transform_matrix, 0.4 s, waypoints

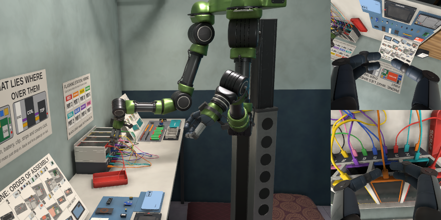R 560 -336 139, 21 -9 -97, 40 92 0, 19, tips 0 -17 129, 12 16 131, -12 22 132. L 426 450 396, 56 -47 -68, 41 87 -26, 20, tips 0 19 129, 12 -18 130, -12 -18 131. Base. Camera 812 1474 735, -29 -93 -23, -95 30 -3
right matrix: -0.891 0.403 0.210 0.560 0.392 0.915 -0.093 -0.336 -0.230 0.000 -0.973 0.139; gripper: 0.019; thumb: 0.000 -0.017 0.129; index: 0.012 0.016 0.131; middle: -0.012 0.022 0.132
left matrix: -0.717 0.411 0.563 0.426 0.132 0.873 -0.469 0.450 -0.685 -0.262 -0.680 0.396; gripper: 0.020; thumb: 0.000 0.019 0.129; index: 0.012 -0.018 0.130; middle: -0.012 -0.018 0.131
base: 0.000 0.000 0.000

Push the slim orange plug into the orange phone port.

right matrix: -0.891 0.403 0.209 0.560 0.392 0.915 -0.093 -0.336 -0.229 -0.001 -0.973 0.138; gripper: 0.008; thumb: 0.000 -0.012 0.130; index: 0.012 0.011 0.131; middle: -0.012 0.013 0.131
left matrix: -0.717 0.411 0.563 0.426 0.132 0.873 -0.469 0.450 -0.684 -0.262 -0.681 0.396; thumb: 0.000 0.020 0.130; middle: -0.012 -0.018 0.130
